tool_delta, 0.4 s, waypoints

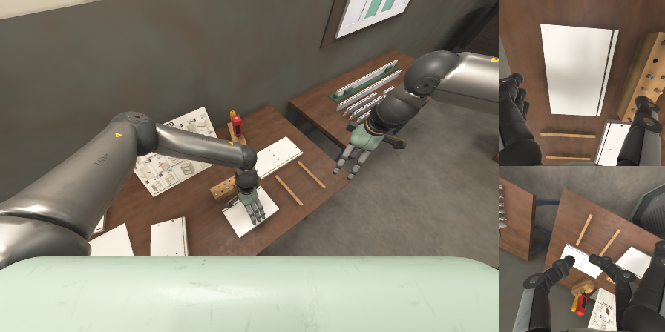R 344 494 383, 7 97 24, -43 25 -87, 21, tips 0 -20 145, 23 102 129, 0 18 147, -23 102 129. L -13 754 289, -1 100 -1, -57 1 82, 126, tips 0 91 135, 23 -89 137, 0 -89 137, -23 -89 137. Base. Head 0 57. Camera 855, 0 84 54, 100 0 0

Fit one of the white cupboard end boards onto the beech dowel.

R500498499500501500501t500500500i500500500m500500500r500500500 L487486514501500499500t500501499i500500500m500500500r500500500 B500500500
